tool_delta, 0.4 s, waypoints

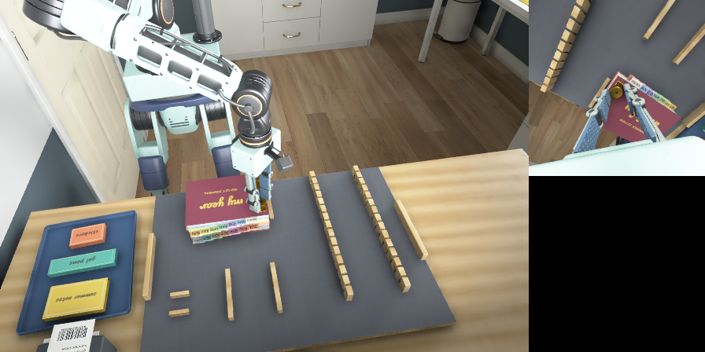R -40 641 546, -1 100 0, -54 0 -84, 32. Base. Camera 745, -3 72 69, 100 5 0

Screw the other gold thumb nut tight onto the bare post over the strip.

R500500500500500470484 B500500500
